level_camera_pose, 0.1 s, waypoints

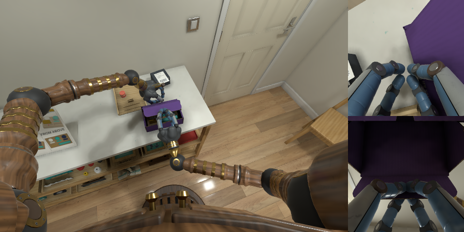R -59 726 467, -28 -16 95, -65 -70 -31, 4, tips 0 -11 177, 11 -1 178, -2 13 179, -14 1 178. L -91 825 642, 46 86 20, 62 -16 -77, 14, tips 0 17 179, 17 0 179, 0 -17 179, -16 -1 178. Base. Camera 919, 0 85 52, 100 0 0
R485681367472484595435430469004t500500500i500500500m500500500r500500500 L477706410546586520562484423014t500500500i500500500m500500500r500500500 B500500500

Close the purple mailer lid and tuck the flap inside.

R485686368472487595435430471000t500503499i494500497m502494497r504497498 L477706410546586521563484424014t500500501r499502501
